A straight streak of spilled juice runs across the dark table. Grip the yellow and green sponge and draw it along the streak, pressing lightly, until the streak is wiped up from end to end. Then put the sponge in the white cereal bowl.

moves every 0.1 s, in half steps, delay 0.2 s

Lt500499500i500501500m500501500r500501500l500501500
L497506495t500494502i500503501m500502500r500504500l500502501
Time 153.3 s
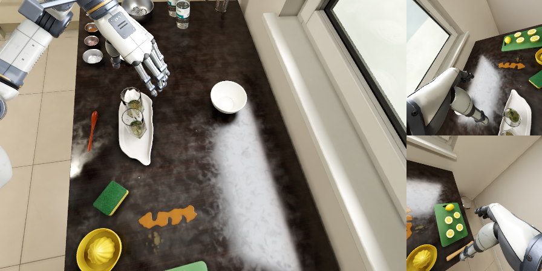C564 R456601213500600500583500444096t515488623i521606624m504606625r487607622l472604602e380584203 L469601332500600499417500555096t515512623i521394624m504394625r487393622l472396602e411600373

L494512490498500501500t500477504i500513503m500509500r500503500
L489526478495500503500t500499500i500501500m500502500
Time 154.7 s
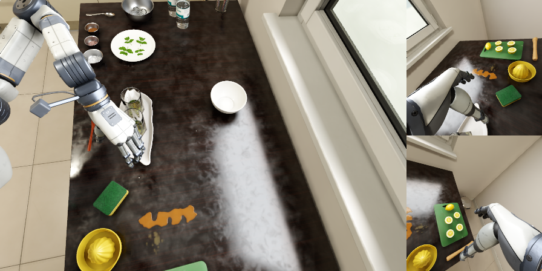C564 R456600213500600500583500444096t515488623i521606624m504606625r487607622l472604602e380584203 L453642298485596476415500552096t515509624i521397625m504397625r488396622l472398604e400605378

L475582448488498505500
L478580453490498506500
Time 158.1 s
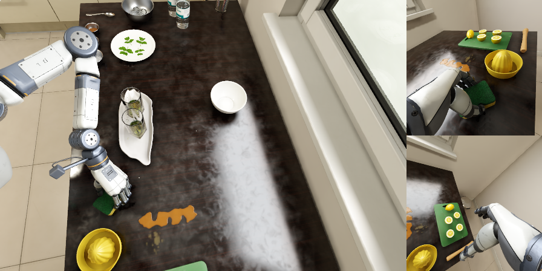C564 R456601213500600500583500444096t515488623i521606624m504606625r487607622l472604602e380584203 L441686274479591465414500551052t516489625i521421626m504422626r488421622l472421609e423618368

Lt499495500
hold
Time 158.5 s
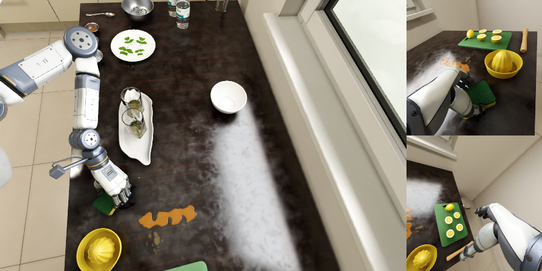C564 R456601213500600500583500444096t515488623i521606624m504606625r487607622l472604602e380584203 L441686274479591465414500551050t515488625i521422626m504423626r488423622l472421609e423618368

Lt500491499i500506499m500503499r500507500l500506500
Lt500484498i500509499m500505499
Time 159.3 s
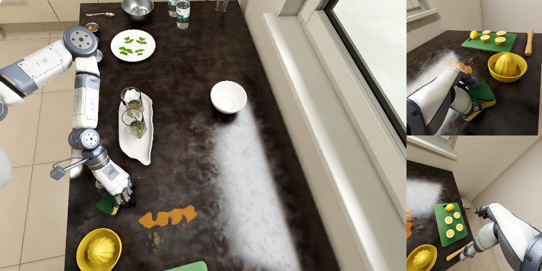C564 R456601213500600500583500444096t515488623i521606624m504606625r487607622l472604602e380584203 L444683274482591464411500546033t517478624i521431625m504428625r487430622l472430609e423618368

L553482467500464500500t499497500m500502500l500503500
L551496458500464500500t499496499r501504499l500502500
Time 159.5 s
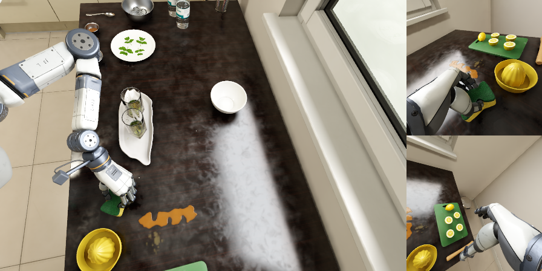C564 R456600213500600500583500444096t515488623i521606624m504606625r487607622l472604602e380584203 L450679272486591462406500535035t517480624i521431625m504429625r487432622l472432609e425619366

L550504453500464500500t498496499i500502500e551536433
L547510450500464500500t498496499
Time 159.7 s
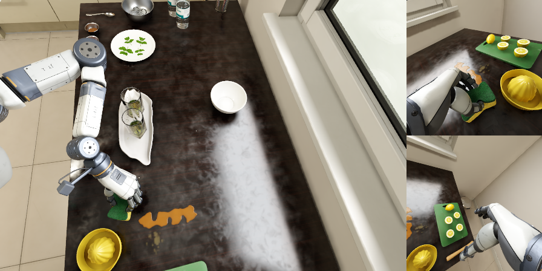C564 R456600213500600500583500444096t515488623i521606624m504606625r487607622l472604602e380584203 L456678268491591460402500522037t517482625i521430625m504429625r487433622l472433609e430623362

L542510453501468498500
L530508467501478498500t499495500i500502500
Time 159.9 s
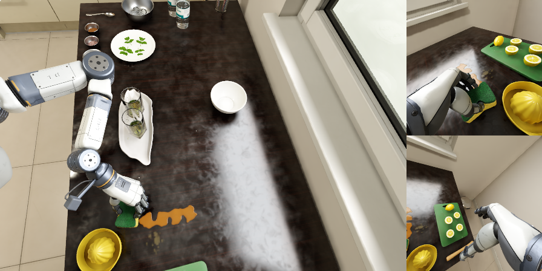C564 R456600213500600500583500444096t515488623i521606624m504606625r487607622l472604602e380584203 L461679263496591459400500508039t516484625i521430625m504430625r488433622l472434609e435627355

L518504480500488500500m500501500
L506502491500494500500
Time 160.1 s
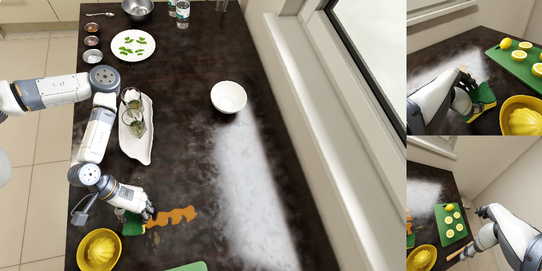C564 R456601213500600500583500444096t515488623i521606624m504606625r487607622l472604602e380584203 L466680258501591459400500497039t516484624i521430626m504430625r488433622l472434609e440631347

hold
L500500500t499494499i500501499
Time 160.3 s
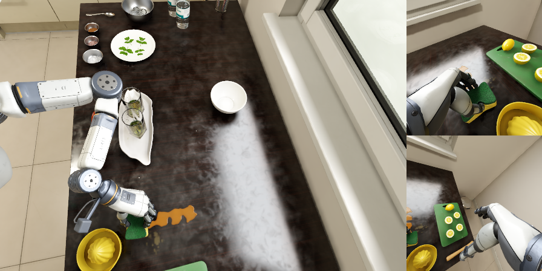C564 R456600213500600500583500444096t515488623i521606624m504606625r487607622l472604602e380584203 L467680256502591459400500493040t516485625i521430626m504430625r488433622l472434609e441632343

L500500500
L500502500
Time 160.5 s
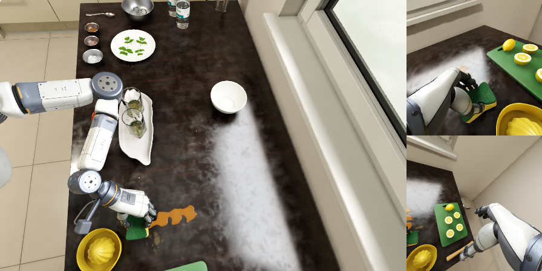C564 R456601213500600500583500444096t515488623i521606624m504606625r487607622l472604602e380584203 L467680256503591459400500493040t516485625i521430626m504430625r488433622l472434609e441633342

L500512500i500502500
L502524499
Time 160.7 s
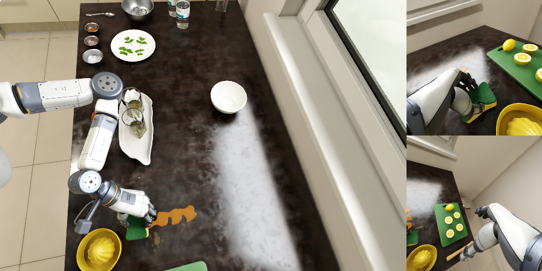C564 R456601213500600500583500444096t515488623i521606624m504606625r487607622l472604602e380584203 L468680256503591459400500493041t516485625i521430625m504430625r488433622l472434609e441633342

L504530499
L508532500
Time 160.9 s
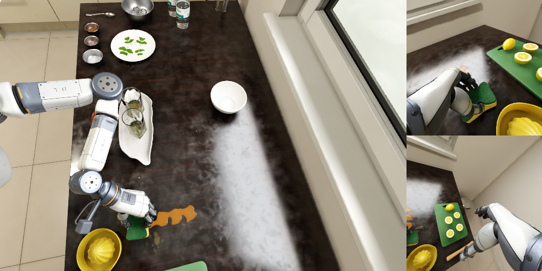C564 R456600213500600500583500444096t515488623i521606624m504606625r487607622l472604602e380584203 L468682256503591459400500493041t516486625i521430625m504430625r488433622l472434609e441633342

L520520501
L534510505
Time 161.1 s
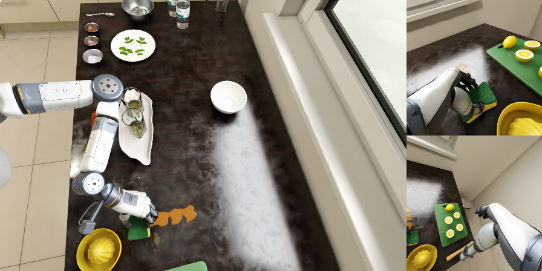C564 R456601213500600500583500444096t515488623i521606624m504606625r487607622l472604602e380584203 L468685256503591459400500493041t516486625i521430626m504430625r488433622l472434609e441635342

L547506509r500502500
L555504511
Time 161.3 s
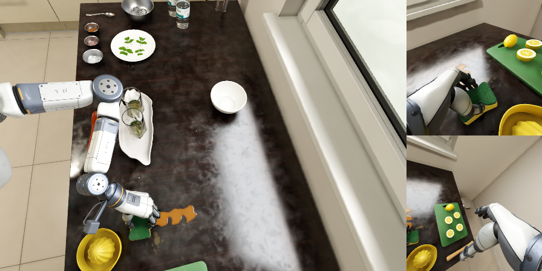C564 R456600213500600500583500444096t515488623i521606624m504606625r487607622l472604602e380584203 L471687256503591459400500493042t517487625i521430626m504430625r488434622l472434609e441635342

L559504512
L559504512
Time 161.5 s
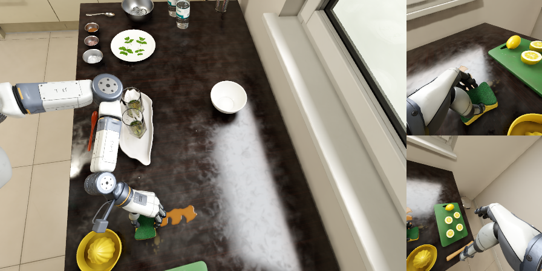C564 R456600213500600500583500444096t515488623i521606624m504606625r487607622l472604602e380584203 L476687257502591459400500493042t517487625i521430626m504430625r488434622l472434609e441635342

L559502512
L559502512
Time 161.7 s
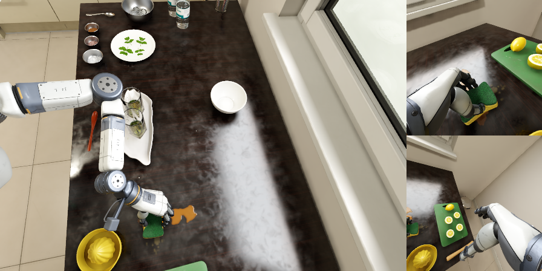C564 R456600213500600500583500444096t515488623i521606624m504606625r487607622l472604602e380584203 L482687258502591459400500493042t517487625i521430626m504430625r488435622l472434609e441634342

L557504511
L555504511
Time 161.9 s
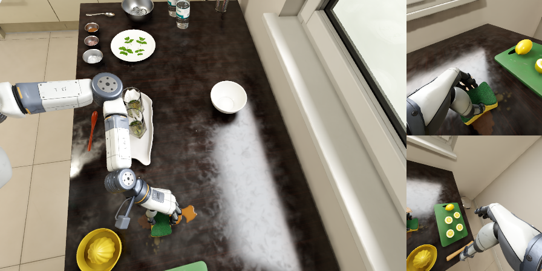C564 R456600213500600500583500444096t515488623i521606624m504606625r487607622l472604602e380584203 L488687259502591459400500493042t517487625i521430626m504430625r488434622l472434609e441634342

L558502509
L558502509e508492486
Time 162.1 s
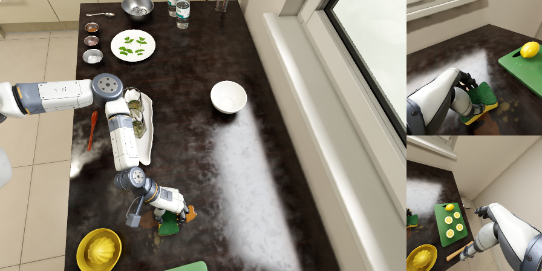C564 R456600213500600500583500444096t515488623i521606624m504606625r487607622l472604602e380584203 L494687260502591459400499493042t517487625i521430626m504430625r488435622l472434609e442633341

L559504512
L557504511
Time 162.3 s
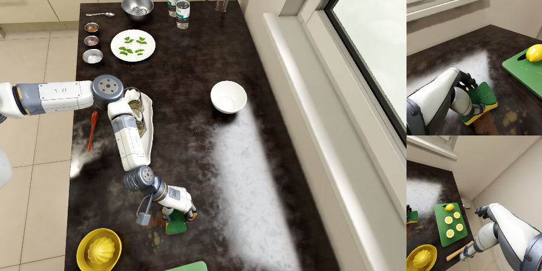C564 R456600213500600500583500444096t515488623i521606624m504606625r487607622l472604602e380584203 L500687261502591459400499493042t517487625i521430626m504430625r488434622l472434609e442633340

L558504509
L555502511
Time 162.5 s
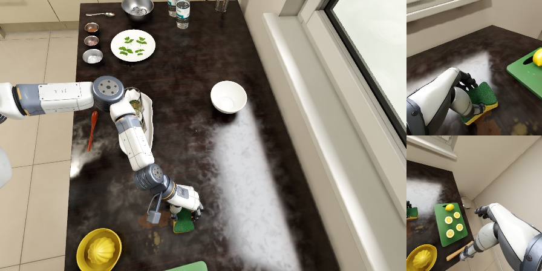C564 R456600213500600500583500444096t515488623i521606624m504606625r487607622l472604602e380584203 L505687262502591459400499493042t517487625i521430626m504430625r488435622l472434609e443632338

L545502508
L533504507
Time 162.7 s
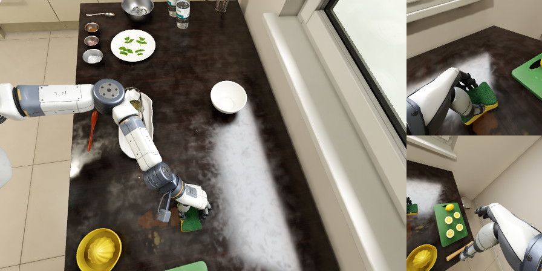C564 R456600213500600500583500444096t515488623i521606624m504606625r487607622l472604602e380584203 L511687263502591459400499493042t517487625i521430626m504430625r488435622l472434609e444632336

hold
L505502503
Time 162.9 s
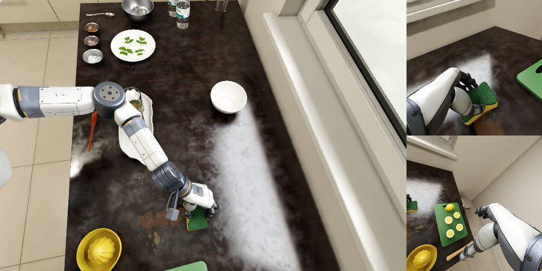C564 R456600213500600500583500444096t515488623i521606624m504606625r487607622l472604602e380584203 L516687264502591459400499493042t517487625i521430626m504430625r488434622l472434609e445632334

hold
L503504503
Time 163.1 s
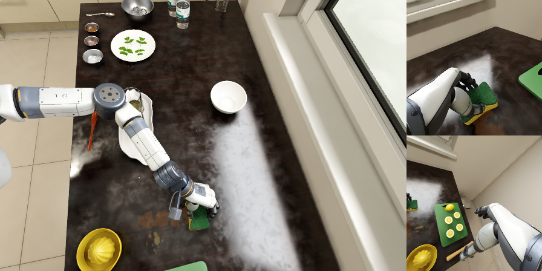C564 R456600213500600500583500444096t515488623i521606624m504606625r487607622l472604602e380584203 L517687264503591459400500493042t517487625i521430626m504430625r488434622l472434609e445632333

hold
hold
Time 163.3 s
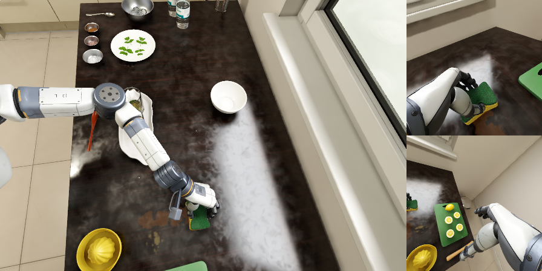C564 R456600213500600500583500444096t515488623i521606624m504606625r487607622l472604602e380584203 L517687264503591459400500493042t517487625i521430626m504430625r488434622l472434609e445632333

L501494504
L504478509500498500500
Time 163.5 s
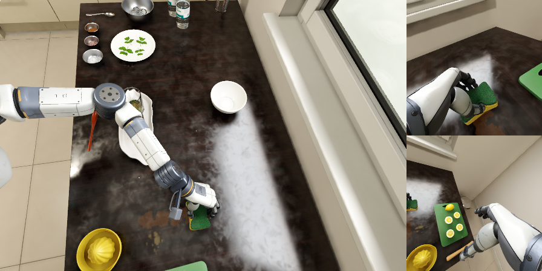C564 R456600213500600500583500444096t515488623i521606624m504606625r487607622l472604602e380584203 L517687264503591459400500493042t517487625i521430626m504430625r488434622l472434609e445632333

L505452518500496500500
L506426524501494498500
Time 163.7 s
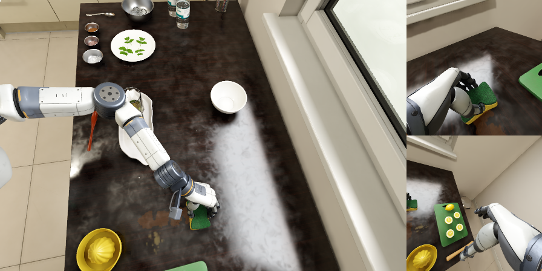C564 R456601213500600500583500444096t515488623i521606624m504606625r487607622l472604602e380584203 L517686265503591459400500493042t517487625i521430626m504430625r488434622l472434609e445632333

L508412538501492498500
L513414551501488498500
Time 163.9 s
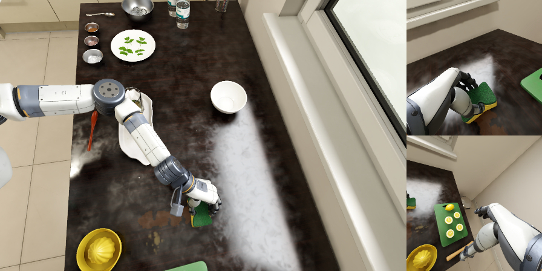C564 R456601213500600500583500444096t515488623i521606624m504606625r487607622l472604602e380584203 L518680267504591459400500491041t517486625i521430626m504430625r488434622l472434609e445631335

L517430569501486496500
L519450582502484494500e484472543
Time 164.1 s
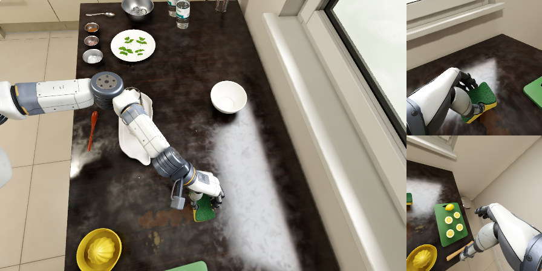C564 R456600213500600500583500444096t515488623i521606624m504606625r487607622l472604602e380584203 L519670272506591460401501487041t517486625i521430626m504430625r488434622l472434609e445627338

L522472593502482492500
L523490597503482490500
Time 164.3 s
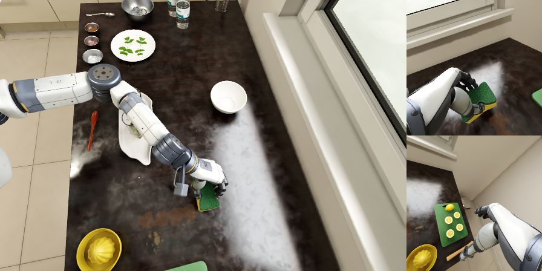C564 R456600213500600500583500444096t515488623i521606624m504606625r487607622l472604602e380584203 L521663280510591461402503481041t517486625i521430626m504430625r488434622l472434609e443624342

L525500600503482490500
L525500600503480490500
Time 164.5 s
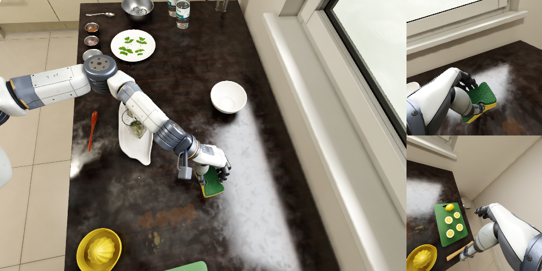C564 R456600213500600500583500444096t515488623i521606624m504606625r487607622l472604602e380584203 L523660291516591463404506474041t517486625i521430626m504430625r488434622l472434609e441622347

L525500600503480490500
L525502600505482489500
